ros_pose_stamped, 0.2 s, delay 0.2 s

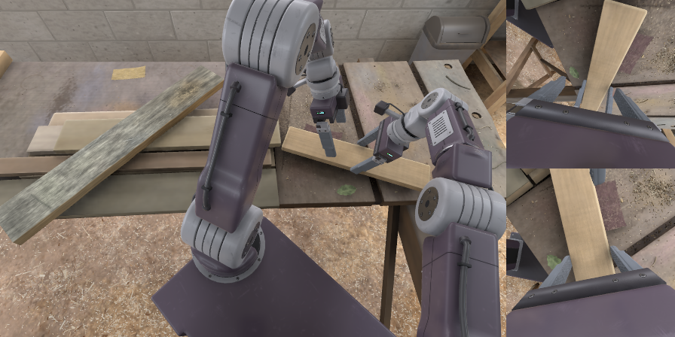R 524 136 52, -8 34 -94, 92 39 6, 88. L 457 204 151, 16 -37 -91, 92 39 0, 110. Camera -8 50 709, 37 36 -86, 70 -71 0
right_pose: {position: {x: 0.5236, y: 0.1357, z: 0.0525}, orientation: {x: -0.538, y: -0.824, z: -0.122, w: 0.128}}
right_gripper: {position: 0.0878}
left_pose: {position: {x: 0.4570, y: 0.2038, z: 0.1511}, orientation: {x: 0.540, y: 0.816, z: -0.115, w: 0.172}}
left_gripper: {position: 0.1100}

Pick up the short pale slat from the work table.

right_pose: {position: {x: 0.4972, y: 0.1422, z: 0.1082}, orientation: {x: -0.542, y: -0.822, z: -0.106, w: 0.141}}
right_gripper: {position: 0.0720}
left_pose: {position: {x: 0.4567, y: 0.2038, z: 0.1512}, orientation: {x: 0.540, y: 0.816, z: -0.115, w: 0.172}}
